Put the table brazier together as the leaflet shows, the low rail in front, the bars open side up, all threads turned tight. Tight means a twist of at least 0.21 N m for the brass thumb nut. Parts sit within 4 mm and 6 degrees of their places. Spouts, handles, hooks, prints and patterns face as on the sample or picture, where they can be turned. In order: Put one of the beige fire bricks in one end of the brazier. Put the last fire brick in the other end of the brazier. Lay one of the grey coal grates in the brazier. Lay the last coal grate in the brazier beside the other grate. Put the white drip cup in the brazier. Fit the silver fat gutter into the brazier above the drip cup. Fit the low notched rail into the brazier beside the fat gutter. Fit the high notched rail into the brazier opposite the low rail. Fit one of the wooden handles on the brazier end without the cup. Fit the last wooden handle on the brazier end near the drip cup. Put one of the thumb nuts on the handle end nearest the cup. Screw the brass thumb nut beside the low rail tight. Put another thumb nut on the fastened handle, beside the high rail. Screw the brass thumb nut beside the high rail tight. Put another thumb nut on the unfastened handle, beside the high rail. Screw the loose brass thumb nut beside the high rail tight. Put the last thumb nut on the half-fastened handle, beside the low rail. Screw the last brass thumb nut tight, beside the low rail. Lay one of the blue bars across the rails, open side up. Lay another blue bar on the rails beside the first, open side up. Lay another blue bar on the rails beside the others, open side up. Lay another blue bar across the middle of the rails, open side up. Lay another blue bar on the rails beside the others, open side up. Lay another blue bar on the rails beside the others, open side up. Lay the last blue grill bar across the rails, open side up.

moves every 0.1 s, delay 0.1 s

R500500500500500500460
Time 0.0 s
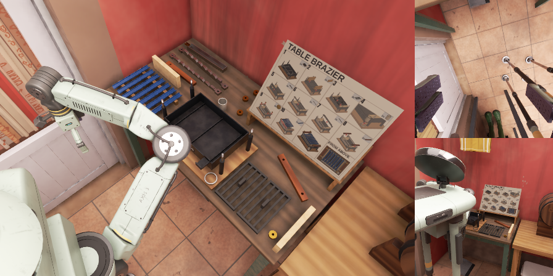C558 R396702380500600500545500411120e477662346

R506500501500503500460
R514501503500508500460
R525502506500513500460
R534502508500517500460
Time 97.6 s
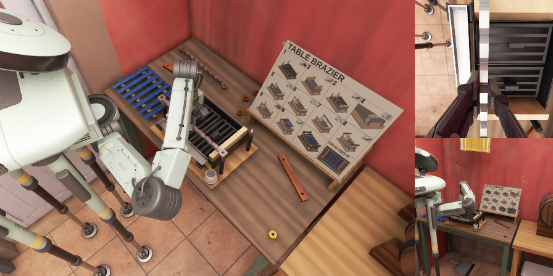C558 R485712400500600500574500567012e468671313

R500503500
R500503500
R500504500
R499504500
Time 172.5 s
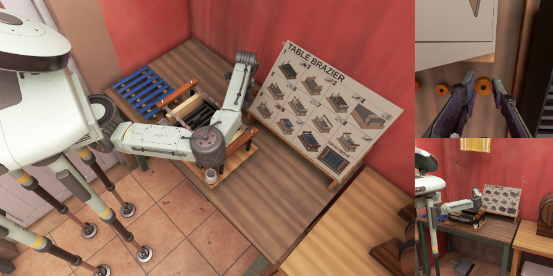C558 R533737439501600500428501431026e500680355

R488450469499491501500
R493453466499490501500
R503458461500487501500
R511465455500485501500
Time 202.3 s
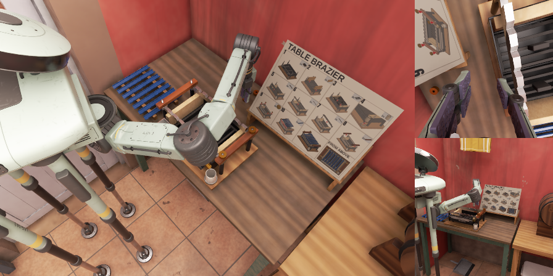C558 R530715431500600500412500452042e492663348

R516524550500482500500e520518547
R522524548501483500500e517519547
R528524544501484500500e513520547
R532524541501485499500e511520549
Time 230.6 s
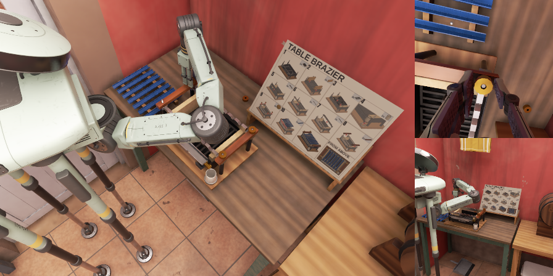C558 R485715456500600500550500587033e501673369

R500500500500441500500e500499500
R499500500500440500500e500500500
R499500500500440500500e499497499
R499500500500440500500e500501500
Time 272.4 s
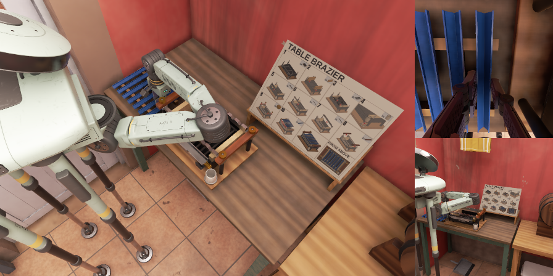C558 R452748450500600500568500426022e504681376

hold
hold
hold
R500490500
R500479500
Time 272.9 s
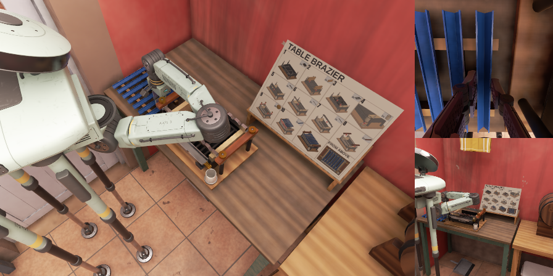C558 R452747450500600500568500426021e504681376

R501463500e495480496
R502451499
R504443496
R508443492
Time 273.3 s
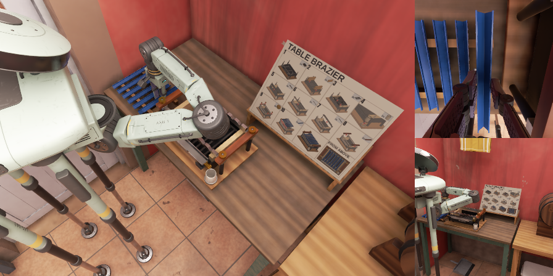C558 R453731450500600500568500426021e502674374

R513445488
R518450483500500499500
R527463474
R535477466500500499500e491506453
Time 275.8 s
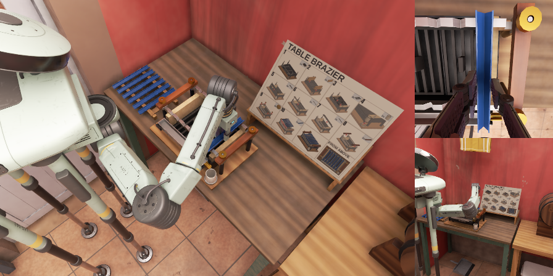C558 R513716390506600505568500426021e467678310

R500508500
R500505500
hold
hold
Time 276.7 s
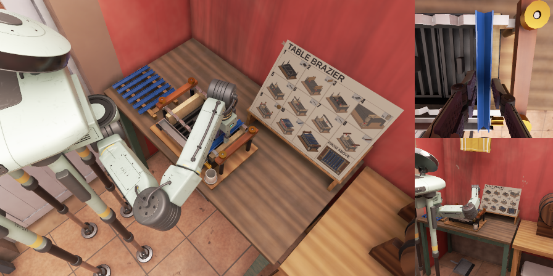C558 R513719390506600505568500426025e467680310

R490472510e502482507
R480479520e504480510
R470489530499500501500e508480514
R462497537e512482518
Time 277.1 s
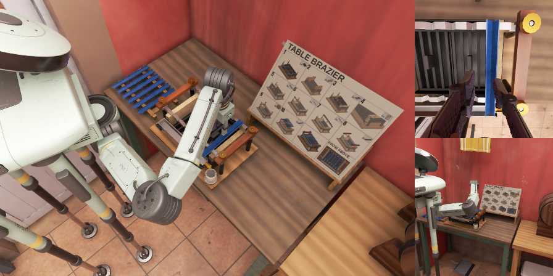C558 R511709392506600505567500426029e468674312

R460500539499500501500e514482520
R459500541499500502500e516480524
R459500541e516478528
R459501541e518481531
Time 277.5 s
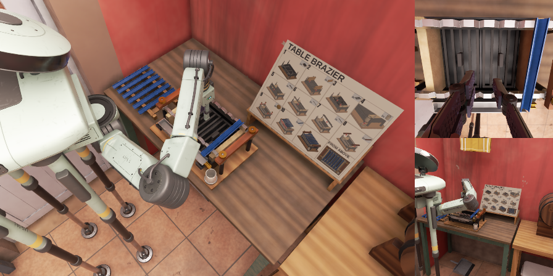C558 R494708409505600503567499426029e474665321

R459500541500500501500e527492537
R459500540500500502500e534503546
R459500541500500502500e533502551
R459503540499500502500e529500555
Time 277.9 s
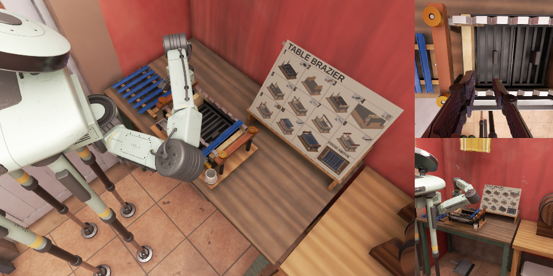C558 R477708426503600502567499426029e484661336

R458506541e526500560
R461514539e526511562
R464522536500500502500e521513557
R468533531e519523555
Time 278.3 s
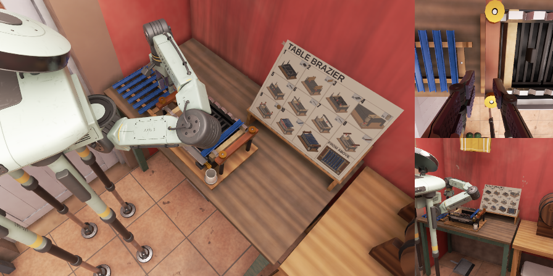C558 R461710442502600501567499426029e495661360

R473542527e514523548
R478547522500500501500
R483546518
R487540513
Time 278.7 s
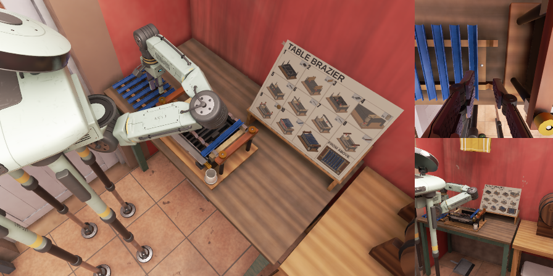C558 R449726454500600500567499426029e501669380

R494530507
R498519502
hold
hold
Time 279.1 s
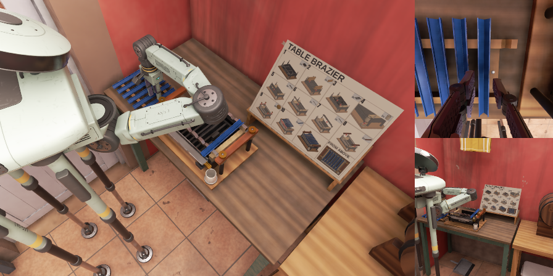C558 R446739457500600499567500426029e502674388

hold
hold
R501508500
R501515501
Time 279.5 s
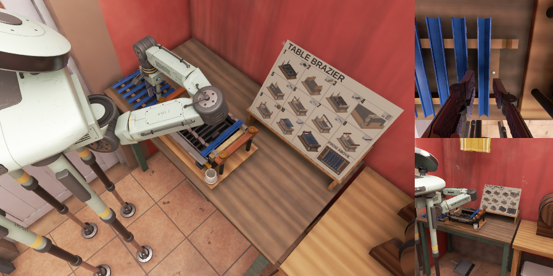C558 R446739457500600500567500426029e503674387

R500517500e501505502
R500514500e501504501
R500511500e501503501
R500509500
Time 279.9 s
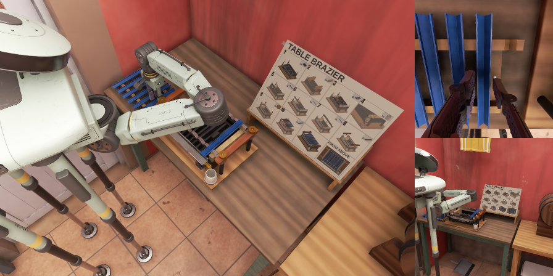C558 R446746457500600500567500426029e503676388

R500505500
hold
hold
R500500500500500500488
hold
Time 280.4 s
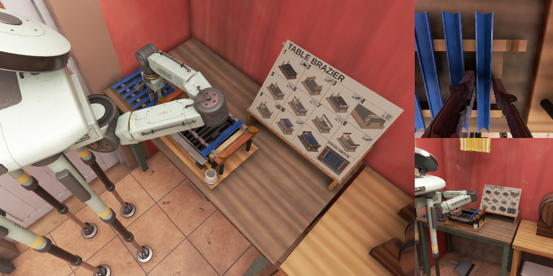C558 R446748458500600500567500426029e503677388

hold
hold
hold
hold
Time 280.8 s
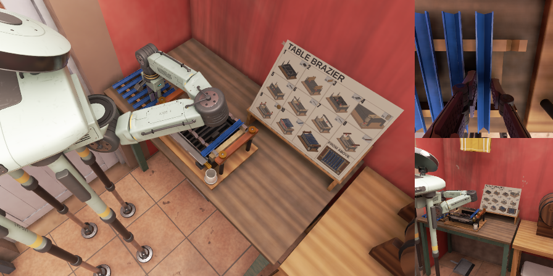C558 R446748458500600500567500426022e503677388

R500500500500500500494
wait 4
R500491500
R501480499
R504465496
R509456492
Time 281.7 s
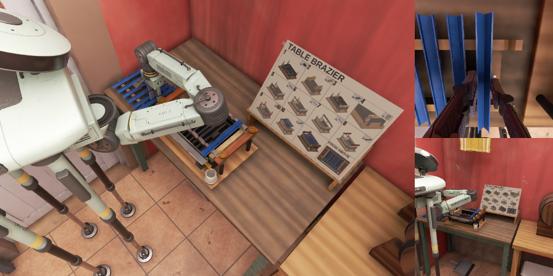C558 R446742457500600500567500426021e503676388

R514451487e495482472
R518451482500500500500
R521450479500500499500
R522453479500500499500
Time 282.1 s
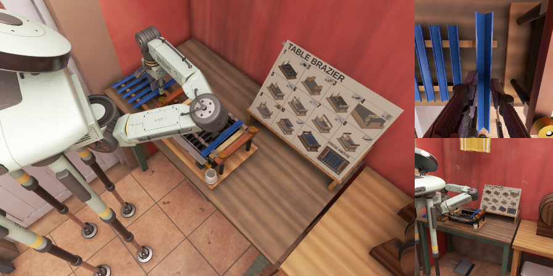C558 R452723451500600501567501426021e501669377

R526458476500500499500
R530467471500500499500
R535481466500500499500e492508453
R540492462500500499500e484504443
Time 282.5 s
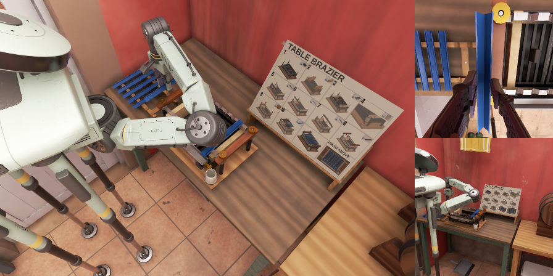C558 R461708442501600502567501426021e499668362

R542500460500500499500e475498438
R541502459501500498500e472501442
R540503460e471503448
R541504461501500498500e471505456
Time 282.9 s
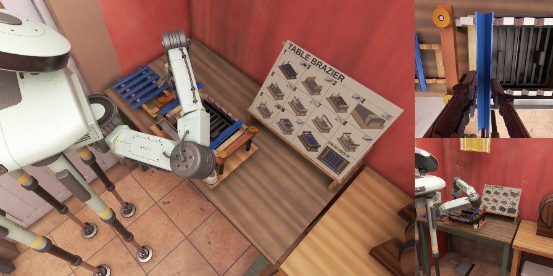C558 R479707424503600504568501426021e490670338

R542504460e468501459
R541503460e470501465
R539503462501500498500e474504472
R537505464e474499476
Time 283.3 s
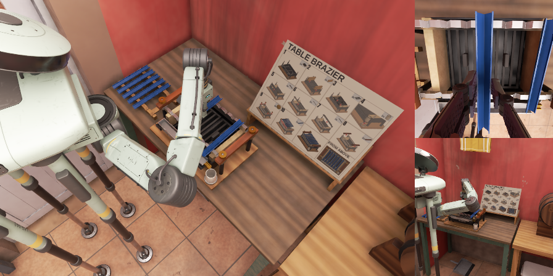C558 R496708408504600504568501426021e477671321

R531509470e479499482
R522512479e488503489
R512515490500500499500
R504514497
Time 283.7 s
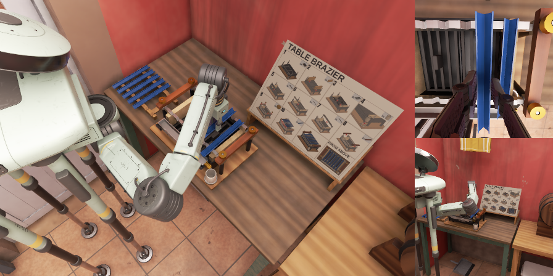C558 R507712396505600505568501426021e469673313

R500509500
hold
hold
hold
R499505501
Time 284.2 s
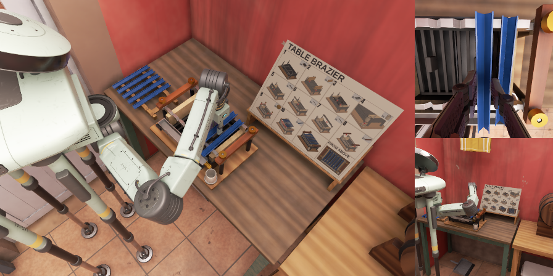C558 R508715396506600505568500426021e469675312

R499509501
R500510501
R500508500
hold
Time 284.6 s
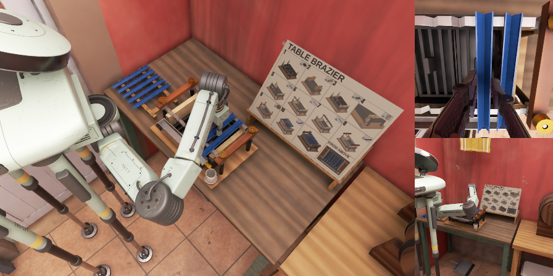C558 R507719397506600505568500426021e469677312

hold
R500500500500500500500
hold
R500501500500500500510
R500501500500500500503
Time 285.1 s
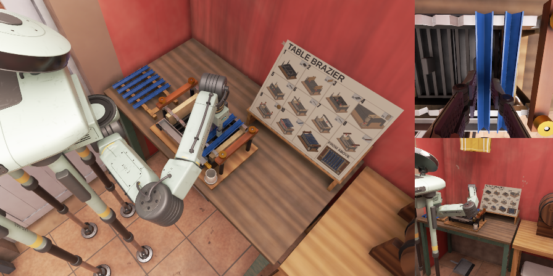C558 R507719396506600505568500426022e469677312

R500499500
R500489500
R499479501500500500504
R494473506e501483507
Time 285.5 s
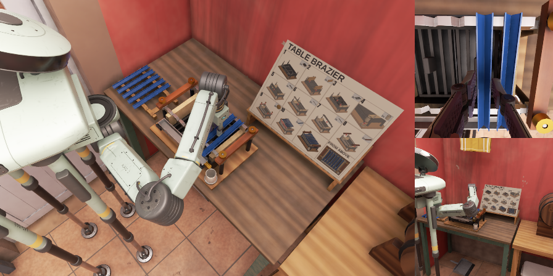C558 R507717396506600506568500426025e469677312

R486475514e503480510
R475483525499500501500e507479514
R467493533e512481519
R462499538499500501500e514480523
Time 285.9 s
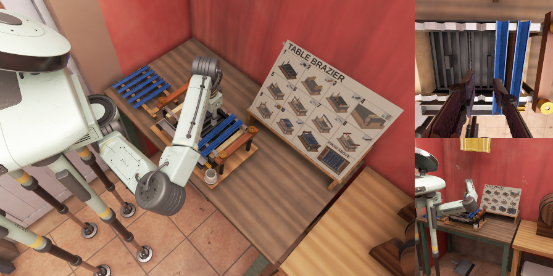C558 R500708404505600505568500426029e470669316

R460499540499500501500e516479527
R458500540e523487533
R459500540500500502500e528495537
R459500540500500502500e531499543
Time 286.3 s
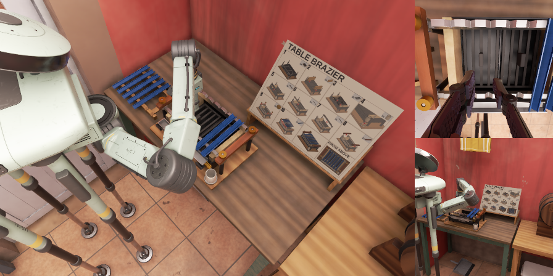C558 R484708420505600503567499426029e477662327

R460500540e529498548
R459502540499500501500e529499554
R460506539499500502500e526501557
R462512538e526510561
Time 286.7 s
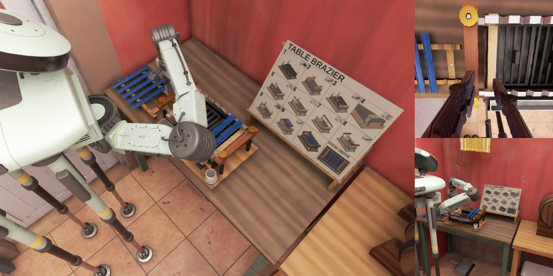C558 R468708436503600501567499426029e490660346

R463518537e521511559
R465527535500500501500e519518560
R468532532500500501500e512515555
R469536530500500502500
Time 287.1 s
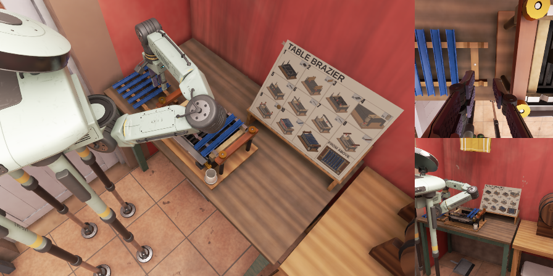C558 R453717451502600500567499426029e499664371

R470537529
R474536526500500501500
R479534522
R488529513
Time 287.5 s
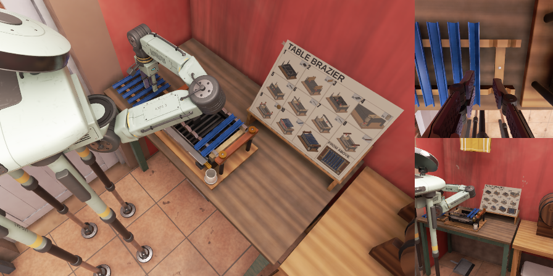C558 R441732462501600499567499426029e500667392

R495522506
R499512501
hold
R501500500
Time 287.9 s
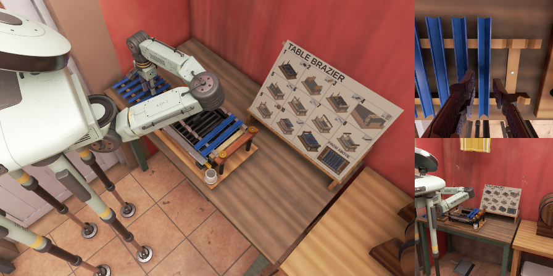C558 R439740465500600500567500426029e500671399

hold
hold
hold
R501507501e500500500
R501515501e501503501
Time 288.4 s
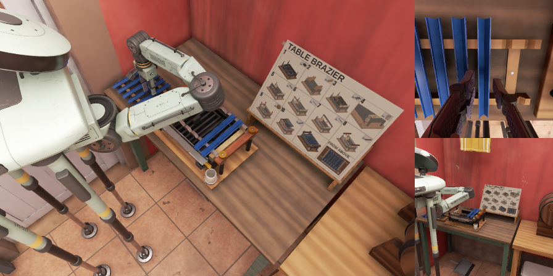C558 R439739465500600500567500426029e500671399

R500517500
R500514500
R500511500
R500509500
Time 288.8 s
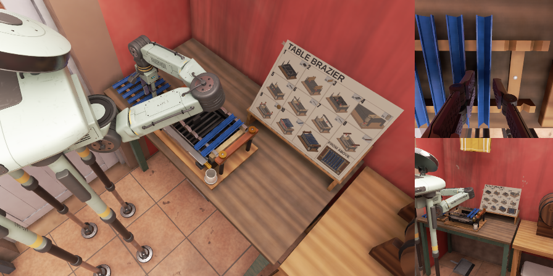C558 R439745465500600500567500426029e500673400

hold
hold
hold
R500500500500500500488
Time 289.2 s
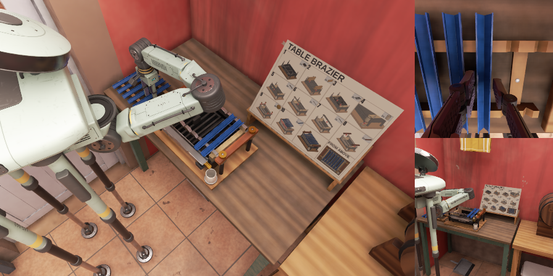C558 R439748465500600500567500426029e501674400

hold
hold
hold
hold
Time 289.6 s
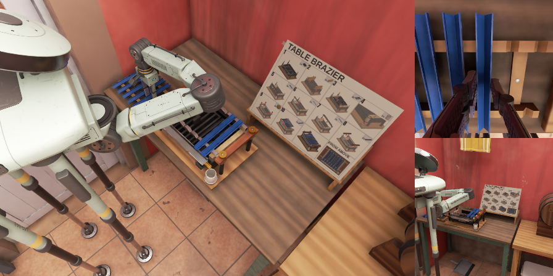C558 R439748465500600500567500426022e501674400

R500500500500500500494
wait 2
R500491500
R501481499
R505468495
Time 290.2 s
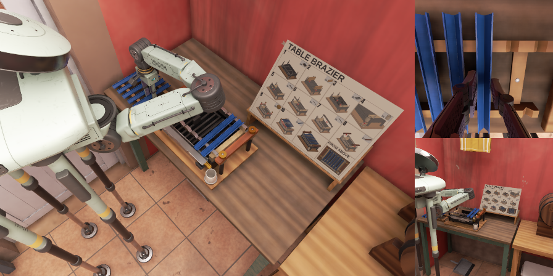C558 R439748465500600500567500426021e501674400

R510459489e499483476
R518456483e500484465
R524458477500500499500e500488458
R527460474e500493455
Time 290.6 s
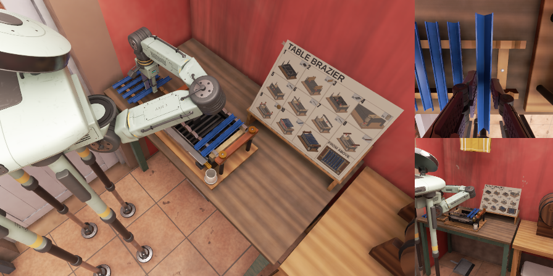C558 R443731461500600501567500426021e500668391

R528459473500500499500e498494455
R529459473e497496456
R530462472500500499500
R533471468500500499500
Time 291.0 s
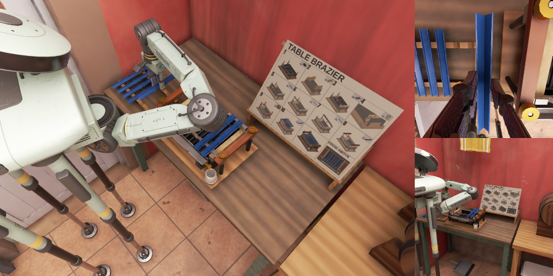C558 R454715450501600502567501426021e499666372

R536481464500500499500
R539492463500500499500e488510447
R541499461501500498500e479504441
R541502461e472497441
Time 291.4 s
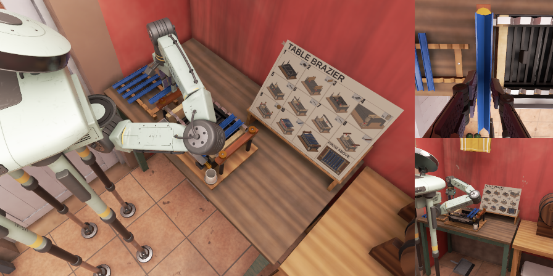C558 R468706436502600503568501426021e496670353

R541504460e472503446
R540504461500500499500e470501453
R541505461501500498500e471505458
R539504462e469499463
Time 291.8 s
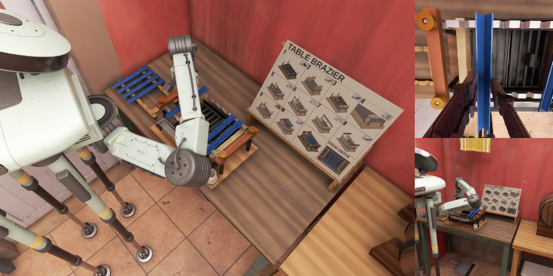C558 R485707420503600504568501426021e485671331

R537506464e474503470
R529509473500500499500e483507480
R521513481
R511515490
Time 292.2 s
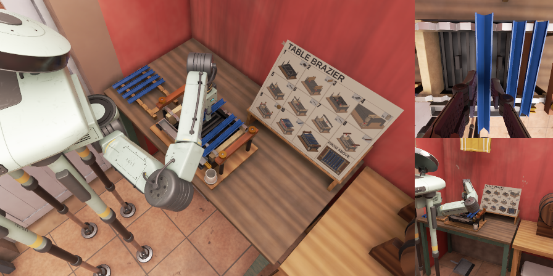C558 R499710406505600505568501426021e475673318

R503515496
R500510500
hold
hold
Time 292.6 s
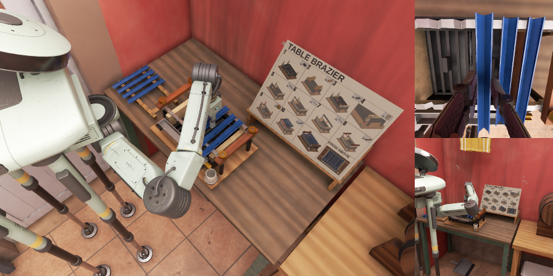C558 R502715403505600505568500426021e474677316

hold
R499504500
R499508500
R500510500
R500508500
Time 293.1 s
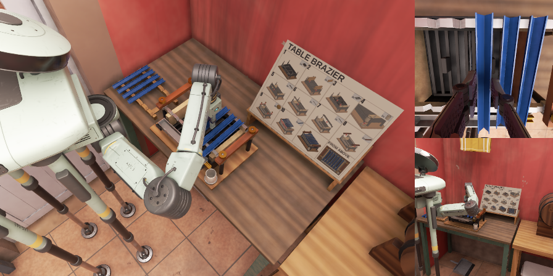C558 R502717403505600505568500426021e474678316

hold
R500501500
R500500500500500500500
hold
R500501500500500500510
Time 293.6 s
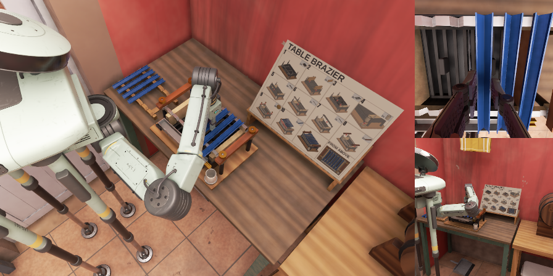C558 R502719403506600505567500426021e474679315

R500501500500500500503
R500498500
R500489500
R499479501500500500504
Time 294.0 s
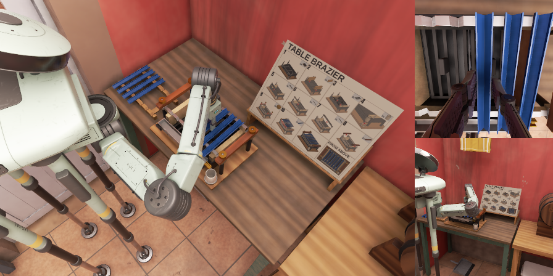C558 R502719403506600505567500426025e474679315

R494474507e501482507
R486476514
R475483525499500501500
R466492533
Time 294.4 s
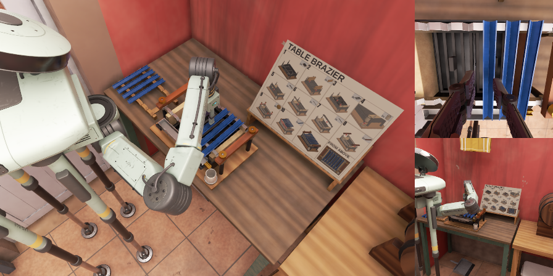C558 R499710406506600505567500426029e474673318

R461498538499500501500e515476529
R460499539e515475532
R459499540500500501500e517478537
R459500540500500502500e525491544
